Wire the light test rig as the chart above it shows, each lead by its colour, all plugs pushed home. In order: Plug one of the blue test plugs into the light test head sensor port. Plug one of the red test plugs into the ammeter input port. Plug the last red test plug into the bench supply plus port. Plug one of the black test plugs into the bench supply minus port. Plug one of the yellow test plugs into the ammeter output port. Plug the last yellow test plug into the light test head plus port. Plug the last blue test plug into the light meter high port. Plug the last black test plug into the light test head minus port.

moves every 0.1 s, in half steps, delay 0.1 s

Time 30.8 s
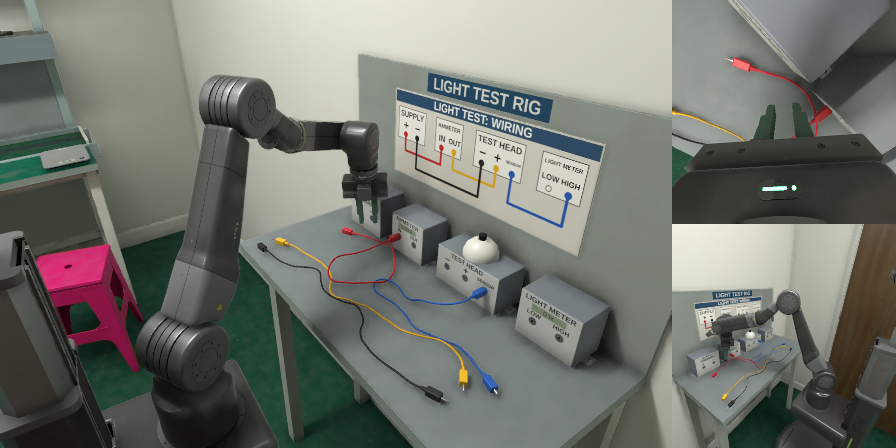C530 R512652517507600507599493491024e452556450

R471504531496434495500
R471504531496434495500
R470504533499436494500
R470508533500438493500
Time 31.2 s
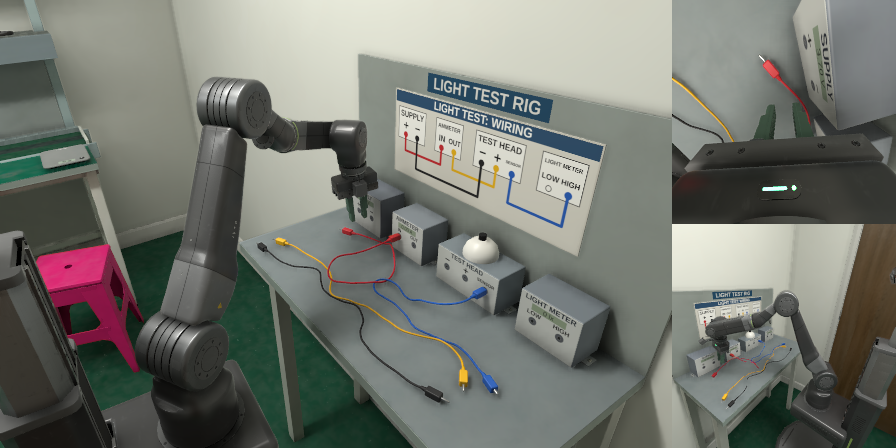C530 R504654526507599507588490546024e449558455

R472512529500440493500
R478518524501452496500
R485522519501464498500
R492520511501478498500
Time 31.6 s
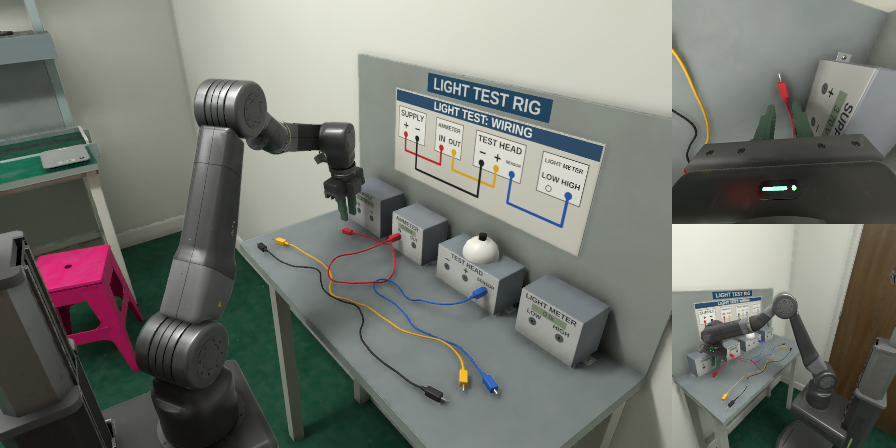C530 R500657532508599510565487575024e447559457

R497514505501490498500
R498508499
R501504498
R501502498
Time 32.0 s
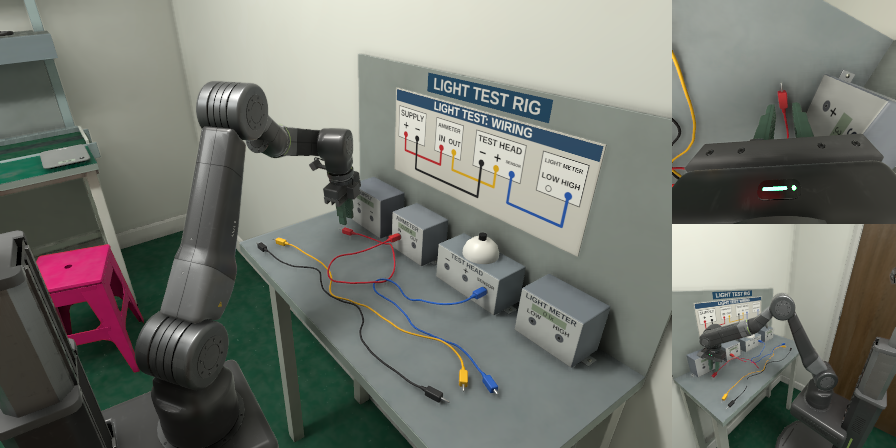C530 R498661534508599511556486582024e448560459

hold
hold
hold
R500502497
R498506496
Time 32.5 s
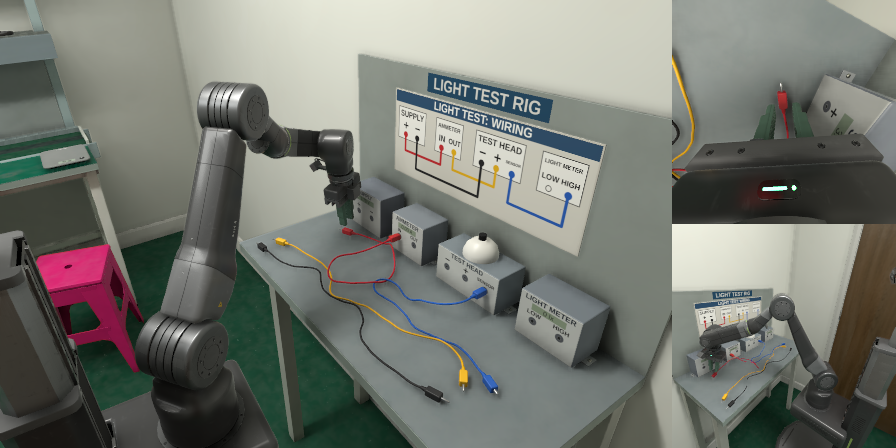C530 R499661534508599511556486581024e448560459

R501518496
R501530496
R501536498
R502532501500500500488
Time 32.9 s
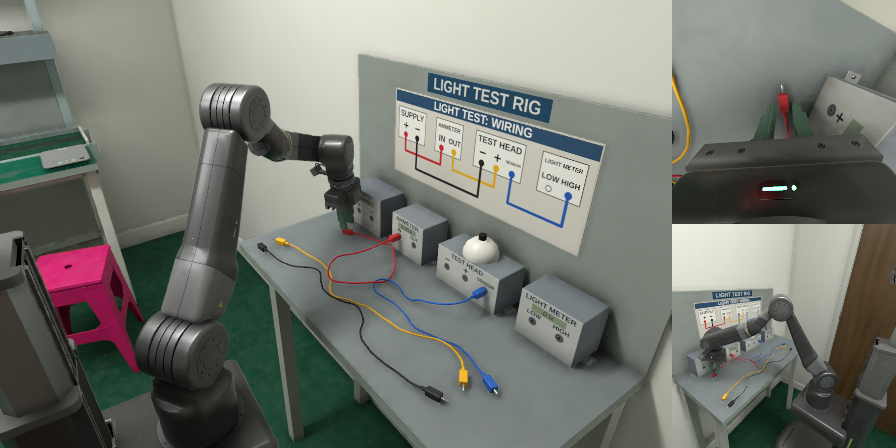C530 R499666534508599511556486581024e448562461

R500522500
R501510498
hold
R500500497
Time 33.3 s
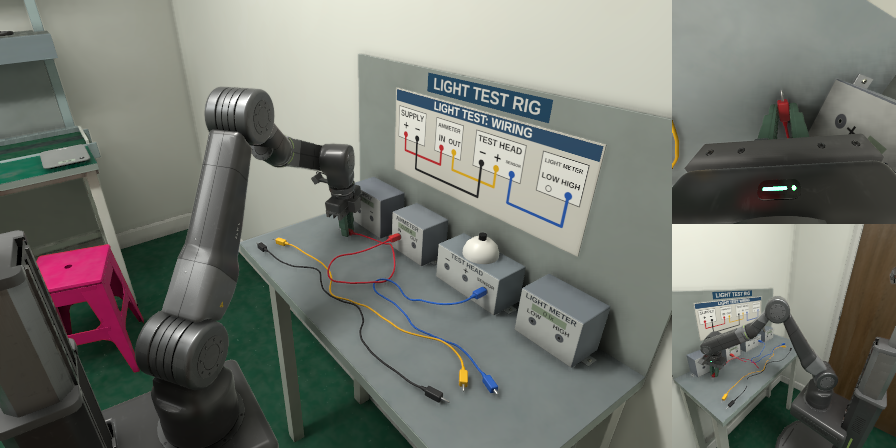C530 R499671534508599511556486581016e450564463

hold
R500500497500500500496
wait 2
R500494497
R498486496500500500490
R497464493500502500500
R496444492500506500493
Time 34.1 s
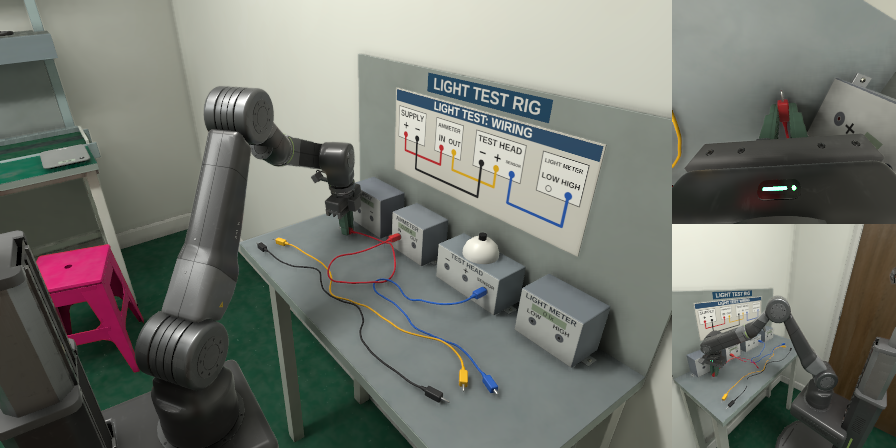C530 R499669534508599511557487581014e449563463

R493434493500518500493
R492438494499530502493
R494456498498542503500
R494474501498554503500
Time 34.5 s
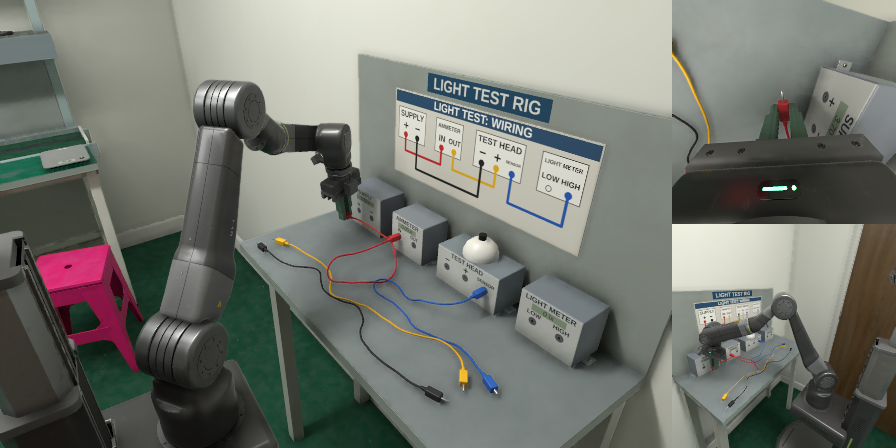C530 R498656533509599509570488570014e447559458

R496488502498560503500
R496494502498564503500
R497498505498564503500
R497500505499564504500
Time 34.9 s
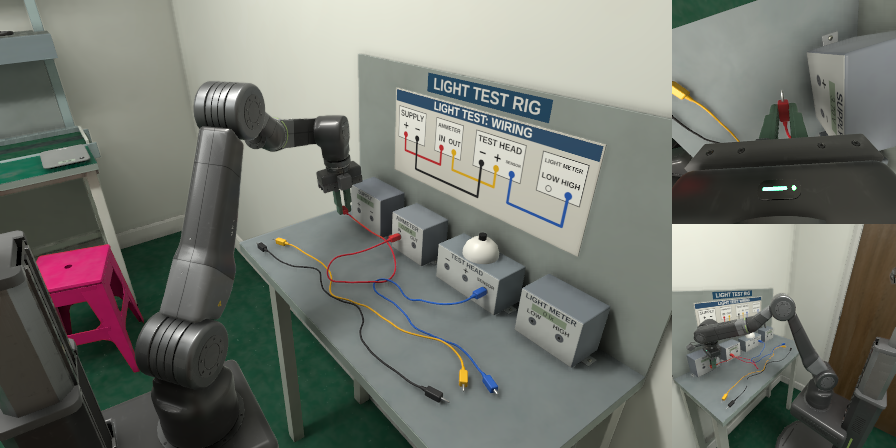C530 R497654534509600502596491526014e446561461

R498498503499564504500
R496496502499564504500
R495498504502564504500
R495500504502566504500
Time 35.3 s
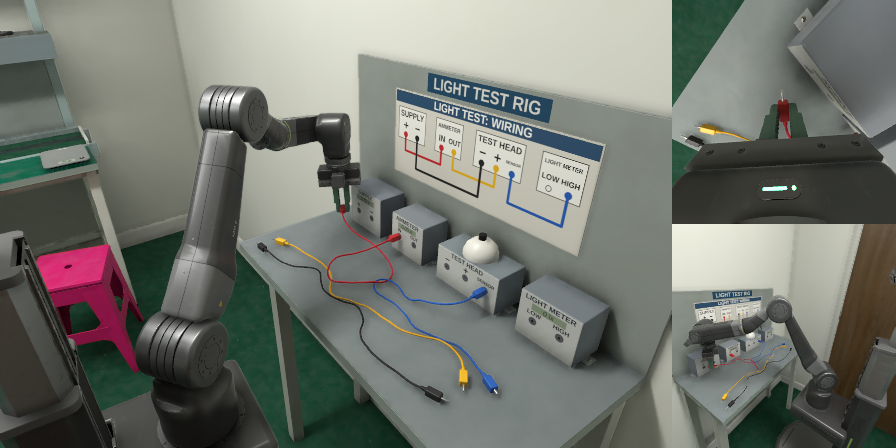C530 R496654536506600498598494483014e447563463

R497500505502566504500
R498504506502564504500
R501514506502562504500
R506522509505558503500
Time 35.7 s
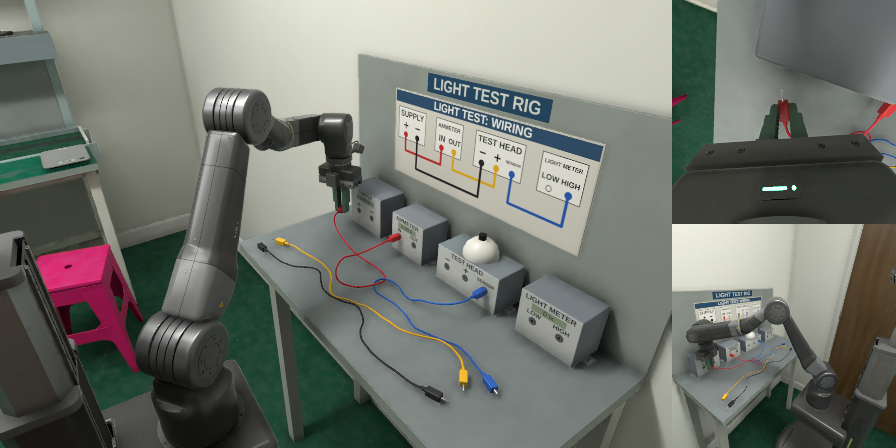C530 R496655537502600498579497438014e448564465

R511524512503546502500
R514520512502534501500
R513514509502520501500
R513506506503508500500
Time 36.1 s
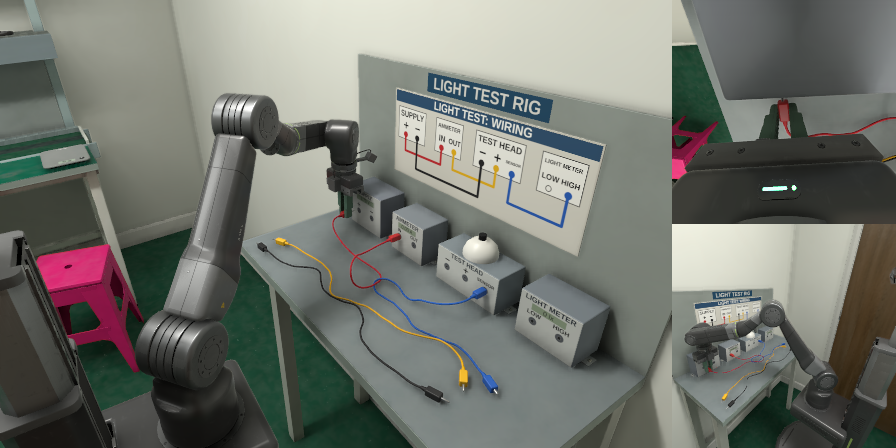C530 R498660540500600499555500417014e451568468

R508500503
R504498501
R503498500500500500500
hold
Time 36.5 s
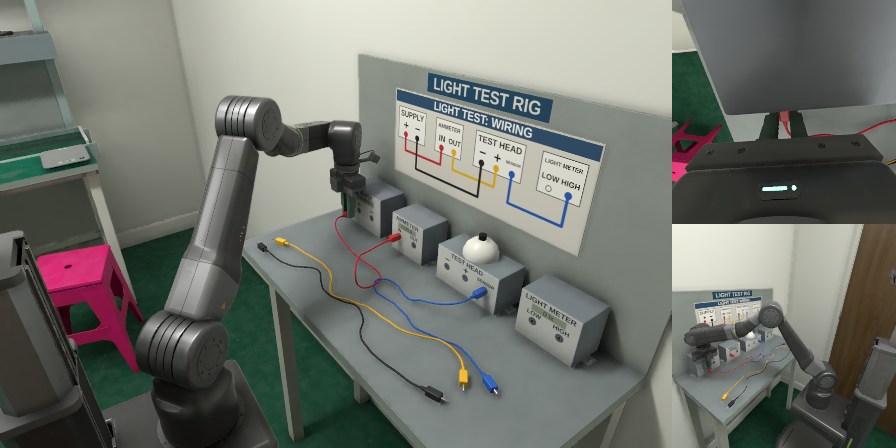C530 R500661541500600500554500416014e452569469

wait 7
R501498498
R504498501
R507498505
R508498506
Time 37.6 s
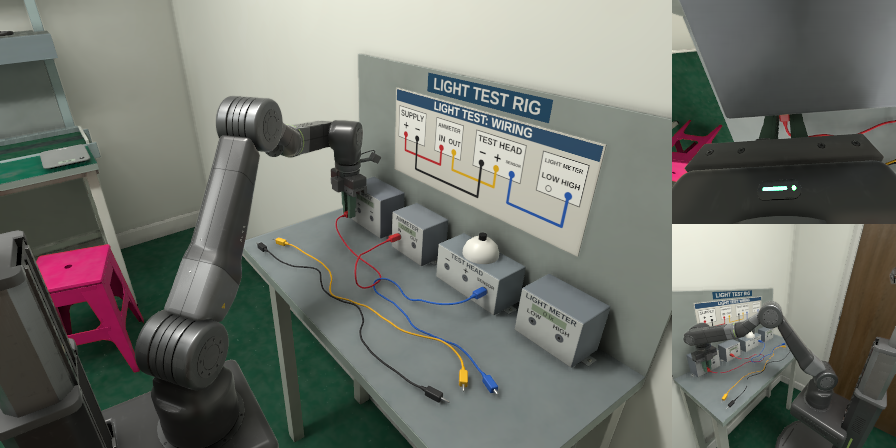C530 R501661542500600500554500416014e453570470

R509498504
R509498504501500498500
R511498505502500497500
R514498508503500495500
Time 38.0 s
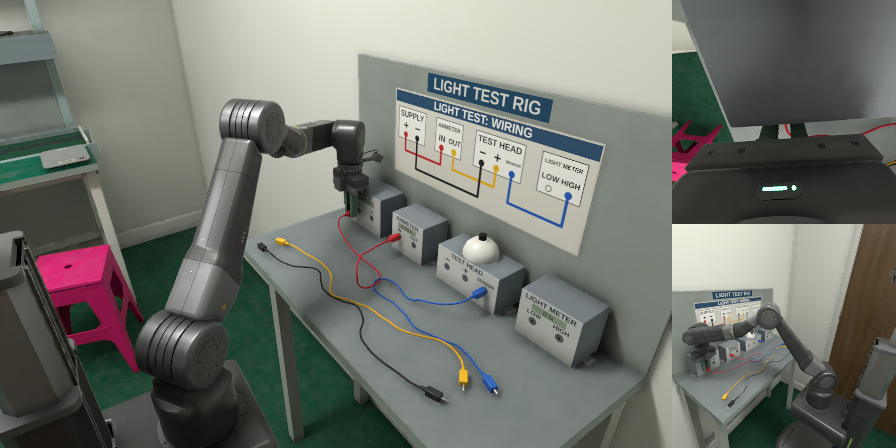C530 R502661543499600499554500416014e454571471

R518496510
R518496510503500495500
R519496511505500493500
R522496513
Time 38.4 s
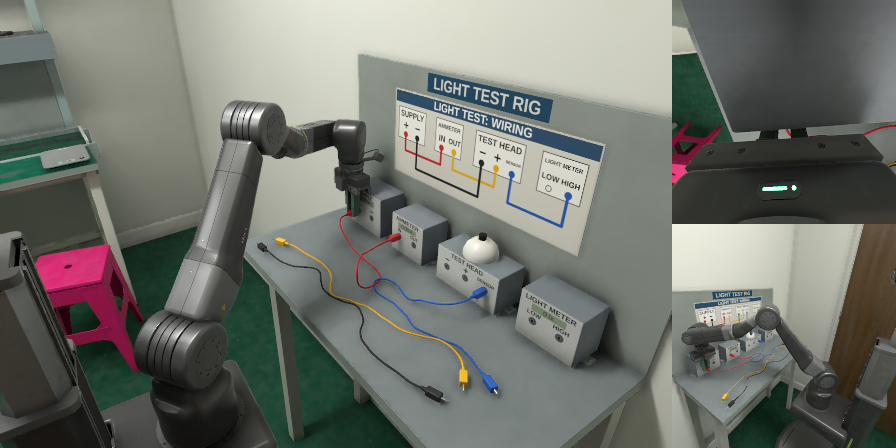C530 R503661544500600499554499416014e454573472

R526496516507500493500
R529496518
R532496520
R534496521
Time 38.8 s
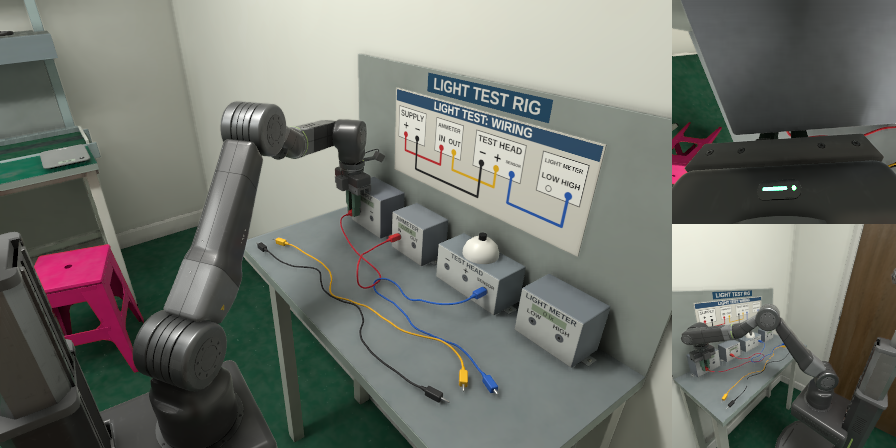C530 R504661544501600500554499416014e455573472

R504502501500500500500
hold
hold
hold
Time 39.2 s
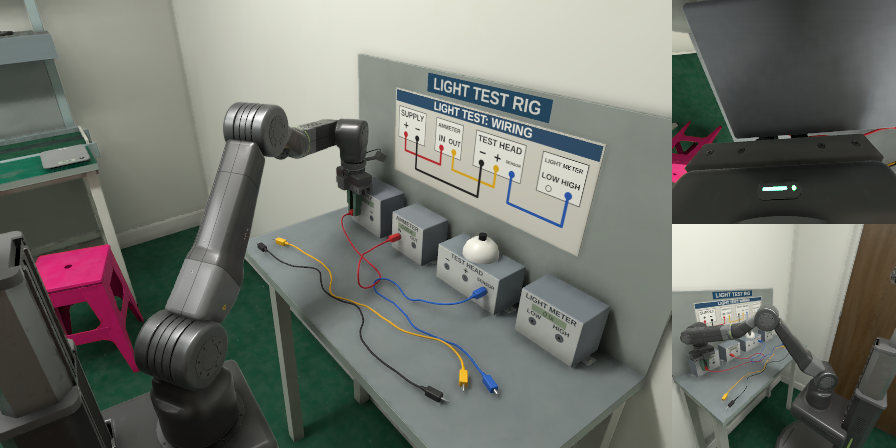C530 R504661544499600499553499415014e455574473

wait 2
R504502498
R500502497
R498502496
hold
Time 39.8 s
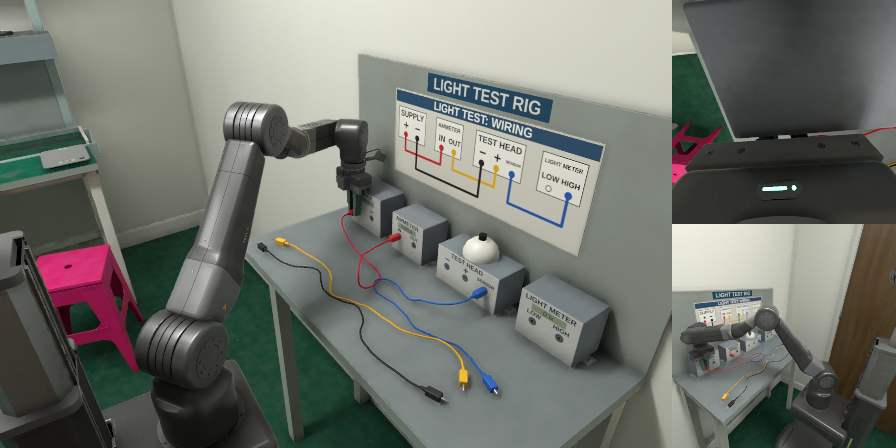C530 R504661544500600499553499415014e455573472

hold
R498502496500500500510
R498500496
hold
R500498497
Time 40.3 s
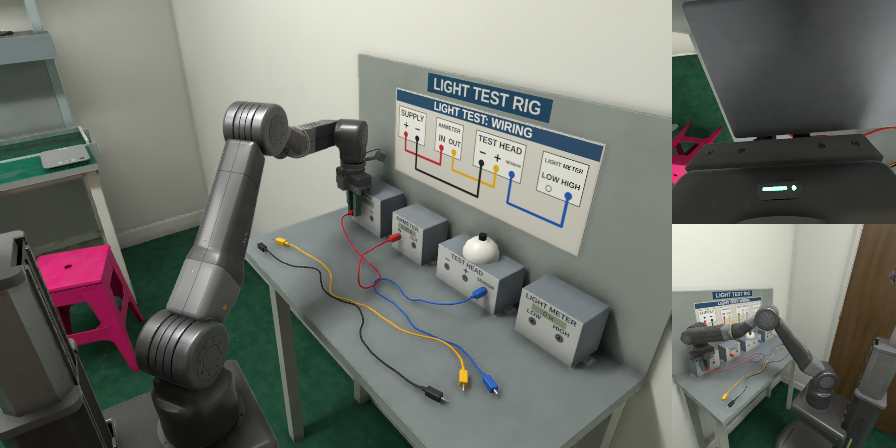C530 R504661544500600499553499415024e455573472

R500494497
R500494497
R498490496
R493486493
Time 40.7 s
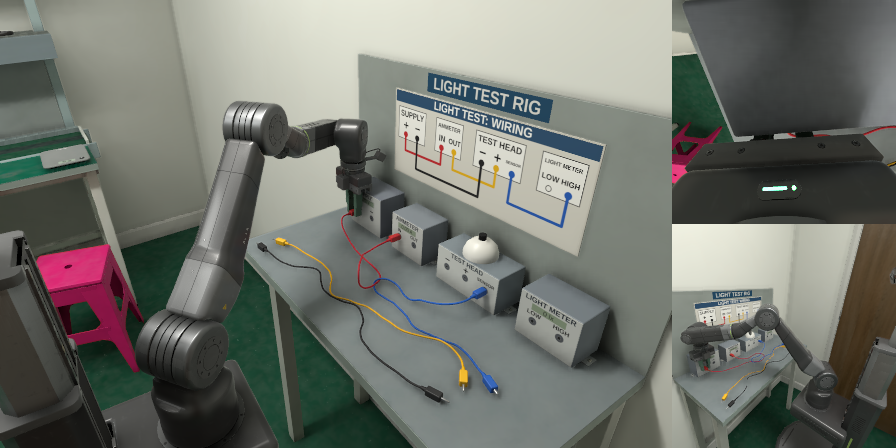C530 R504660544500600499553499415024e454573472

R484474489501498498500
R474462484501496498500
R464460478500488500500
R457468475501478498500
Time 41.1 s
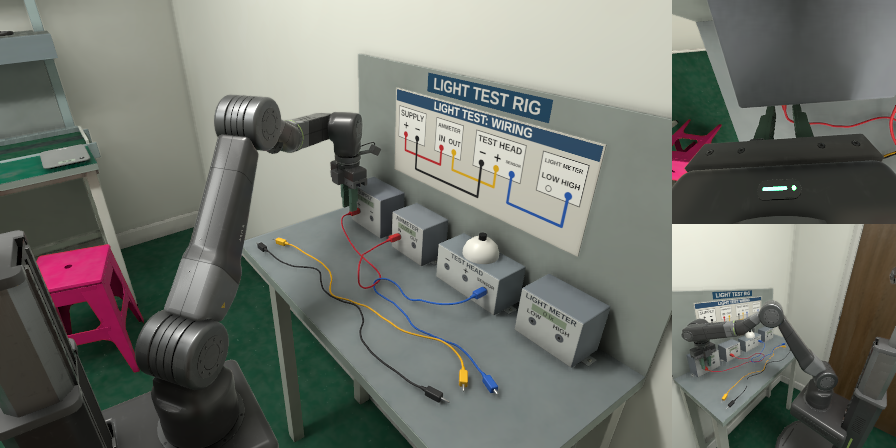C530 R499653541501600499557499418024e450567467

R445482474502464497500
R435496471502450497500
R427502468504440498500
R422504468504436498500
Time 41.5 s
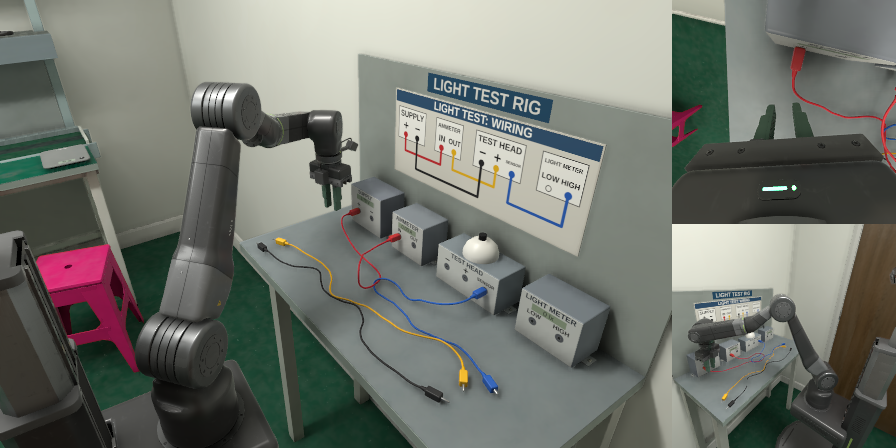C530 R487652536503600502578499438024e444561461

R421504467504436498500
R422504468506436499500
R424504466506436499500
R422504465504436501500
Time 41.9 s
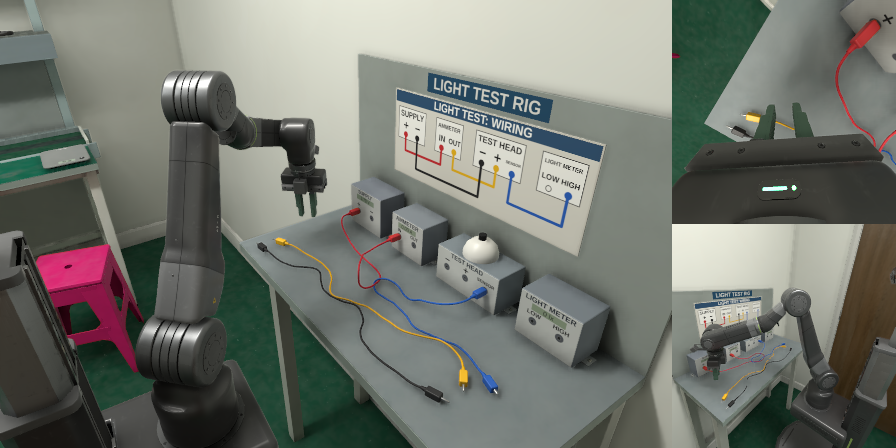C530 R470653529502600507599499483024e436553451

R421504467504434501500
R422506468506436502500
R424510469505438503500
R429514470503442502500
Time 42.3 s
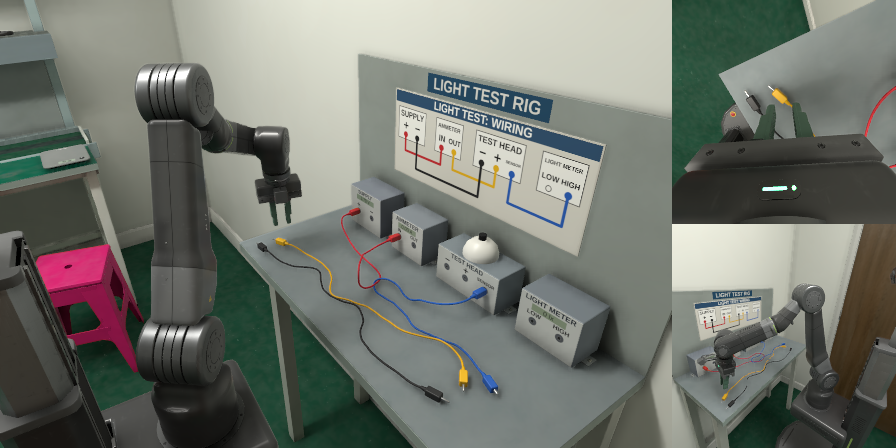C530 R453655522497599511595499532024e429548442

R444518475503452502500
R458522480502464504500
R476520488500480503500
R490514493500492500500
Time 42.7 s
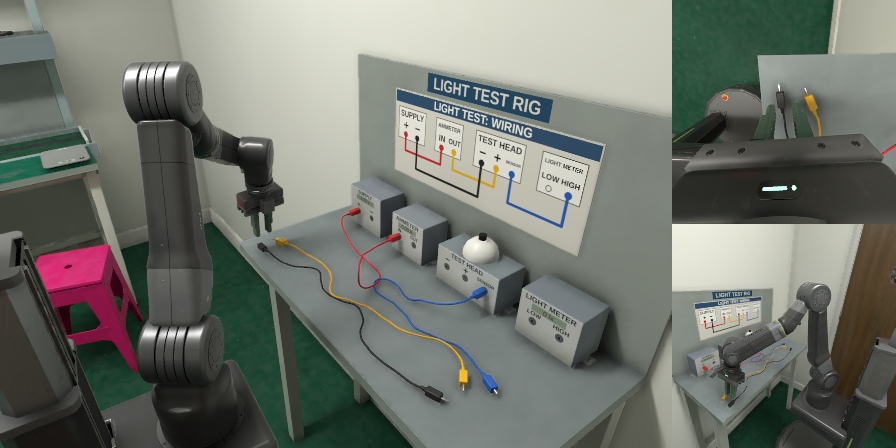C530 R441659518492599511579500561024e426547439

R498510496
R501506498
R501502498
hold
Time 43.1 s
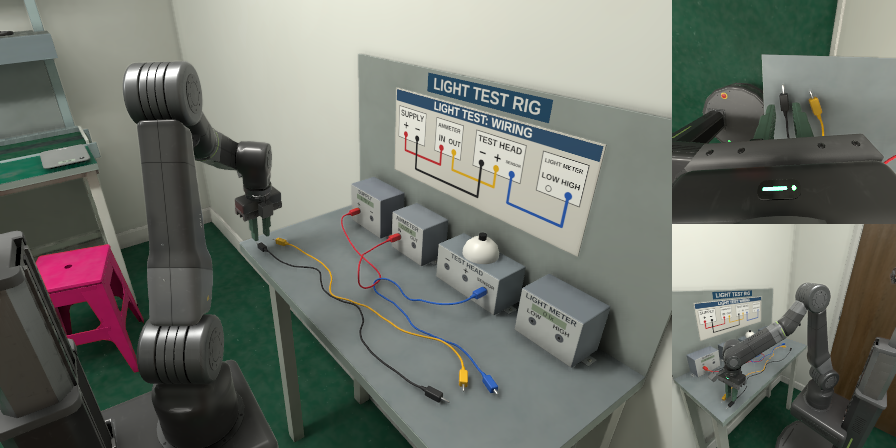C530 R441662517492599511578499562024e425547440

hold
R501502498
R500508500
R500520500500500503500
R500530500
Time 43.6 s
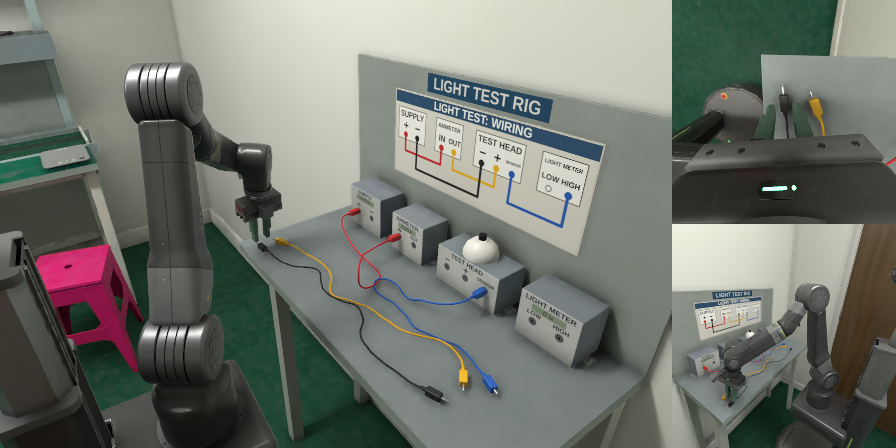C530 R440663518492599511578500562024e425548441

R501534498
R500532497500500500476
R500522497
R500510497
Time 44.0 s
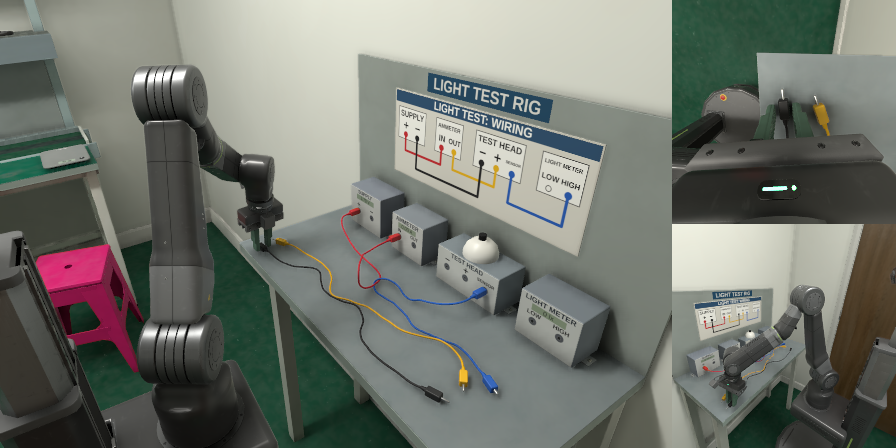C530 R440670518491599511578501562024e426550445

hold
hold
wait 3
R501492498
R501482498
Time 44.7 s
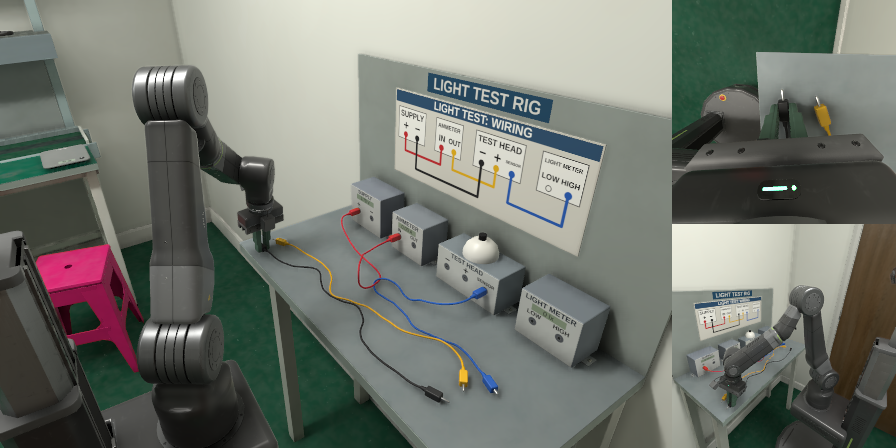C530 R440671518491599511578500562014e426550446

R506458499500502500500
R512432501500508500500
R529414501500522500500
R547408503500536500500
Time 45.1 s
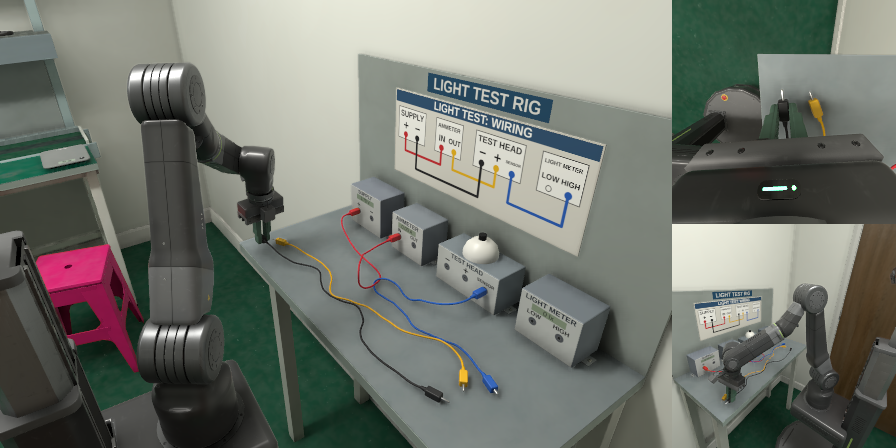C530 R442662518491599511580501560014e426548441

R566424507500550500500
R581448510500562500500
R588472510500568500500
R591490510501568498500
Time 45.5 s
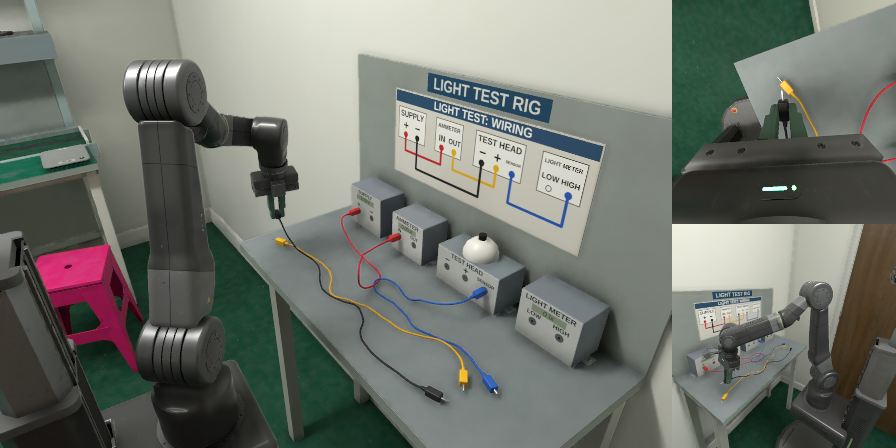C530 R455646520495599514596501527014e429546435

R589498509501568498500
R588500510500568500500
R588502510500568500500
R589508509498568499500
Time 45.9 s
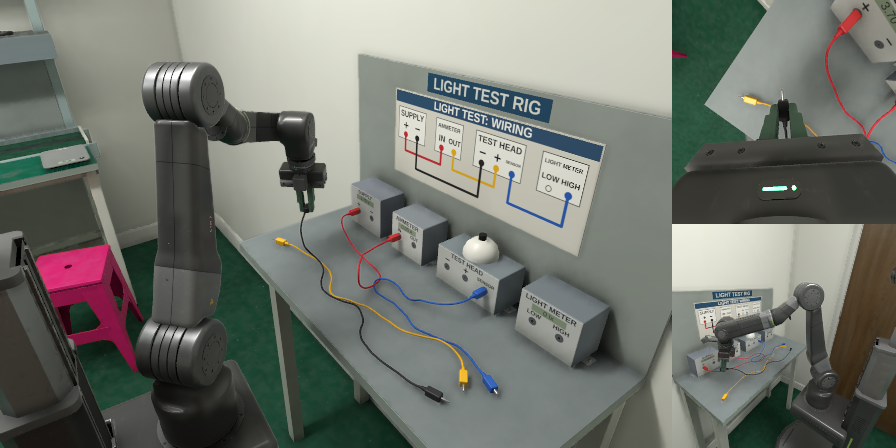C530 R478645522503599514595501469014e436549441

R591526510500568500500
R590544511501566498500
R583558514501556498500
R572560516501544498500
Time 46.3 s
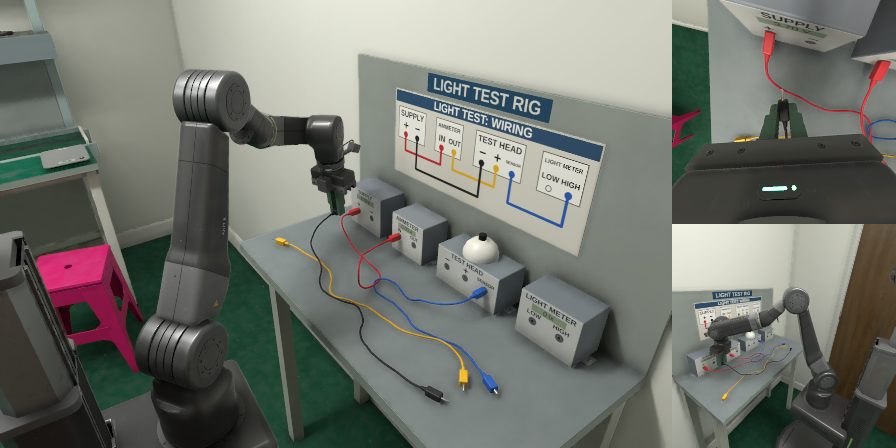C530 R495651525509599510572501430014e443554449

R551544514501526498500
R530522509501512498500
R514506505
R506502502500502500500
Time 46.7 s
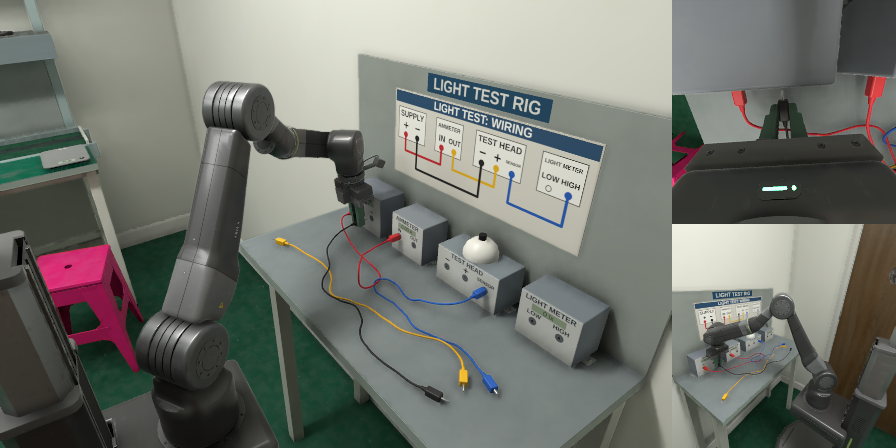C530 R507661528512599508554501416014e451560458

hold
hold
R500496497
hold
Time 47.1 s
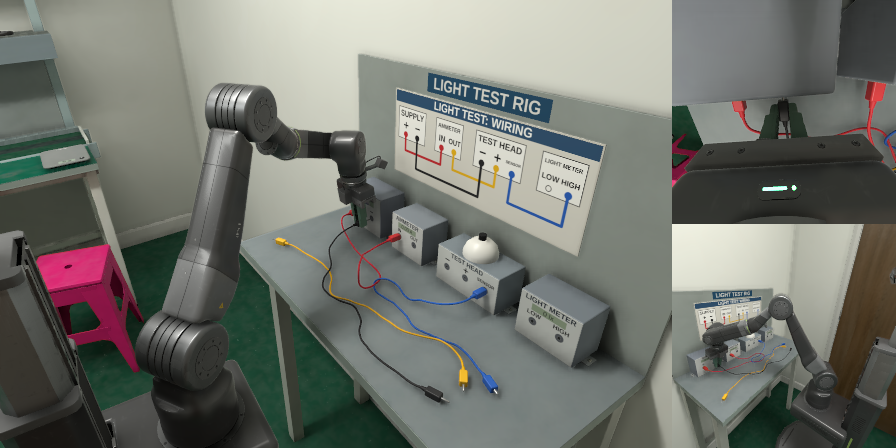C530 R508661529512599508553500415014e451561459

hold
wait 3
R497498498
hold
hold
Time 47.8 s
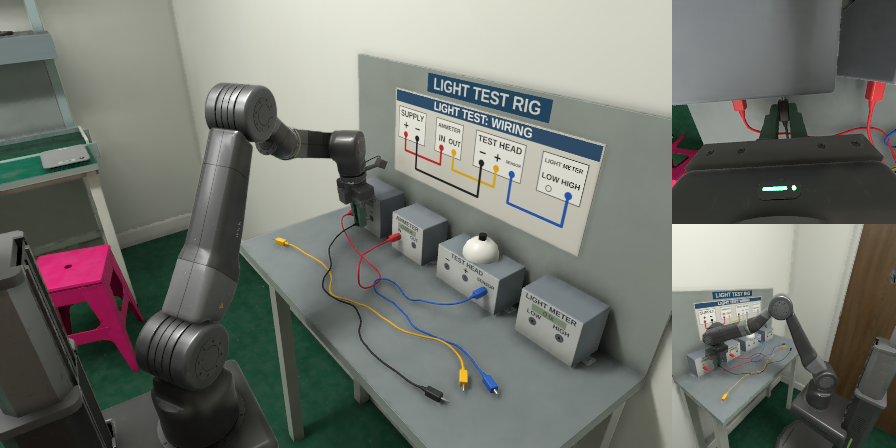C530 R508661529512599508553500416014e451561459

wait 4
R503498500
R507496500
R509496501498500499500
R508498503
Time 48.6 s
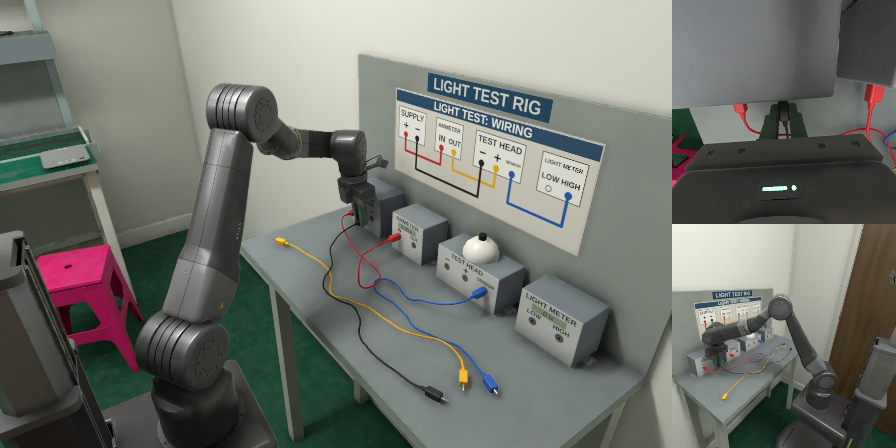C530 R509661529512599507554500416014e452562459

R508498503501500498500
R509498504
R511498505502500497500
R513498506
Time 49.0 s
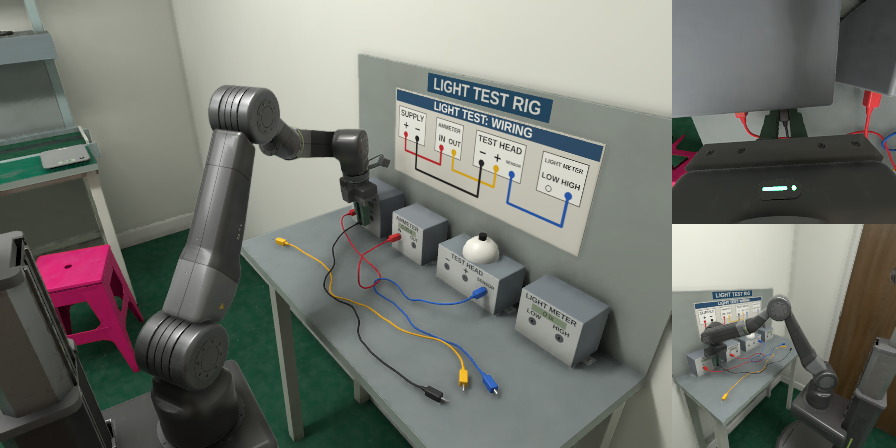C530 R510661530512599507553499415014e452563460

R516498509505500496500
R518496510
R518496510503498495500
R522496513505498493500
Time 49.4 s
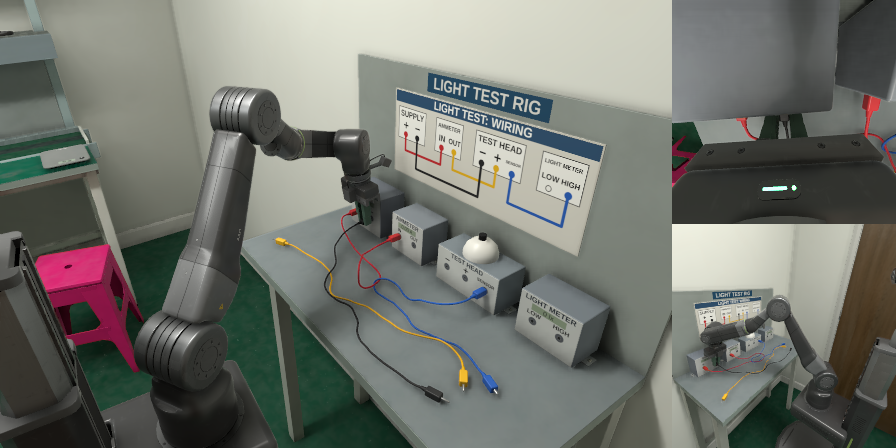C530 R511661531512599507553500415014e453563461

R526496516
R529496518507500493500
R532496520
R534496521
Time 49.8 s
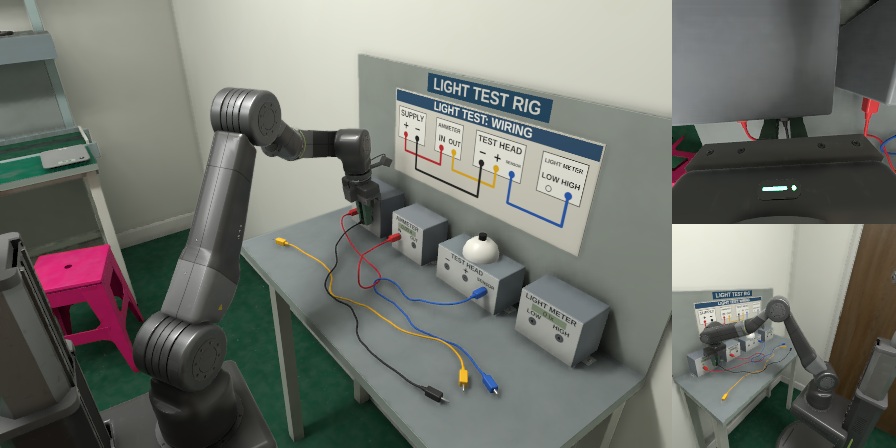C530 R512661531513599507554500416014e454564462

R534496521
R504502501500500500500
hold
hold
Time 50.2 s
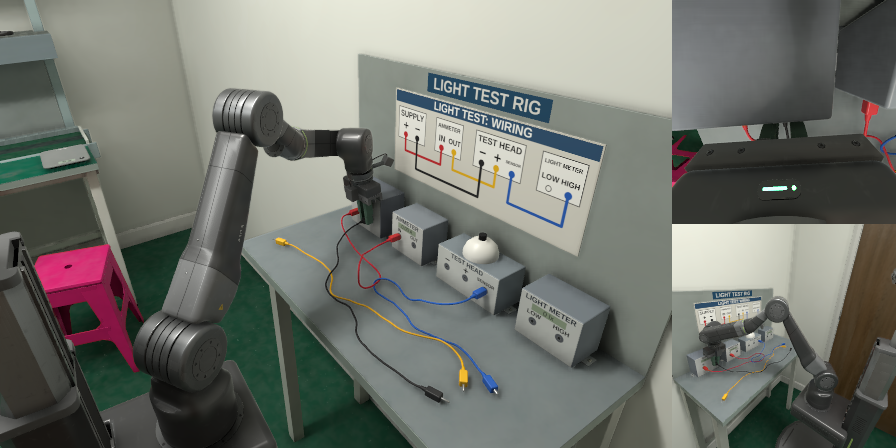C530 R512661532511599507553500415014e454565462

hold
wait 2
R504502498
R500502497
R498502496
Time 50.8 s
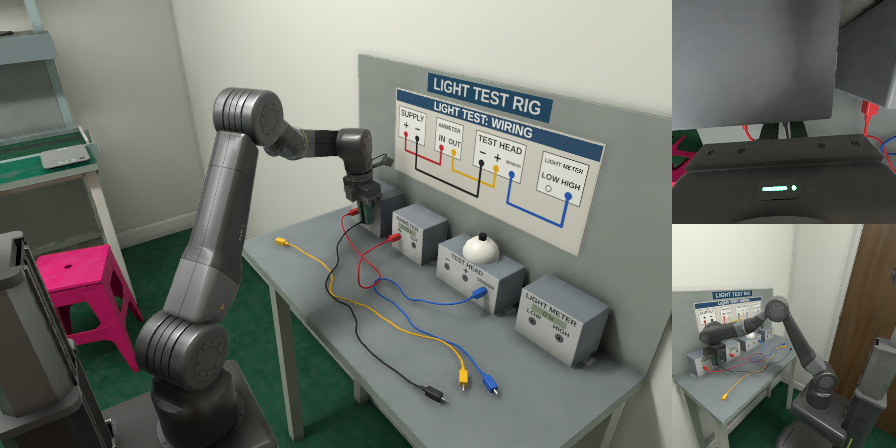C530 R512661532512599507553500415014e454564462

R496502495
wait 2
R499502494500500500510
R501500496
hold
R500498497
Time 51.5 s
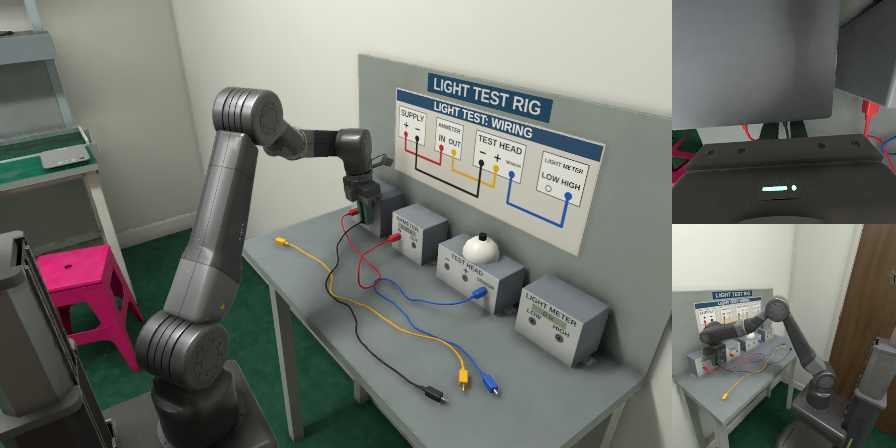C530 R512661532512599507553500415014e454564461

R500496497
R500494497
R498492496
R492486494
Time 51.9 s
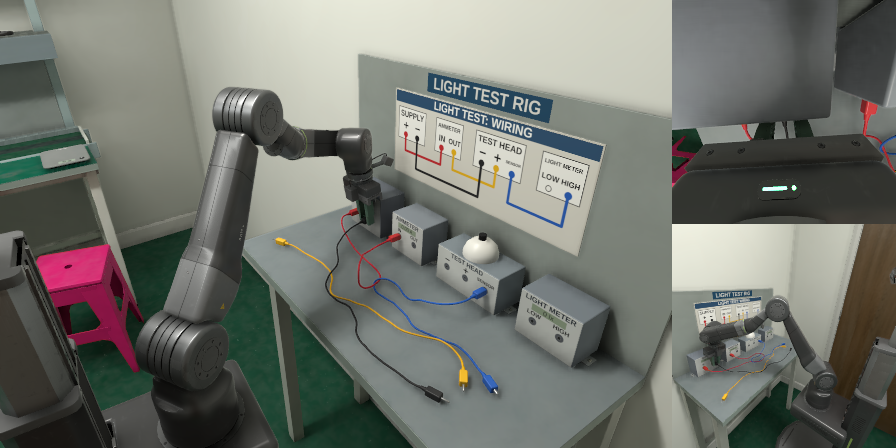C530 R513660531512599507553500415024e454564461

R484472489500498500500
R474460484500496500500
R467460484500488500500
R460468484500476500500
